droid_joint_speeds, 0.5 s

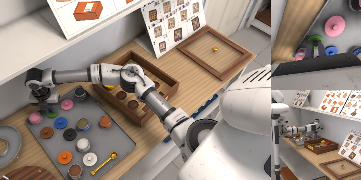R joints 14 93 -91 65 -86 90 -85, 852 204 28, 0 2 -100, -71 -71 -1, 15. Torso joints 562. Base. Camera 205 351 967, 39 -42 -82, -73 -68 1

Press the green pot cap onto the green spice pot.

[0.11, 0.13, 0.08, 0.08, 0.09, 0.12, -0.01, 1.00, 0.000, 0.000, 0.000, 0.000]
